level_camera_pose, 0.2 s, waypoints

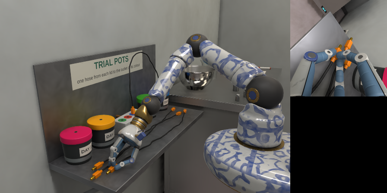R -117 461 730, -52 64 -56, -85 -39 35, 4, tips 0 -14 146, 2 1 141, -10 10 146. Base. Camera 484, -1 29 96, 100 2 0
R471615432448564444415461535004t500500500i500500500m500500500 B500500500

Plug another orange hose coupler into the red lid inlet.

R471611432448566446415458530000t500512494i495497497m514487490
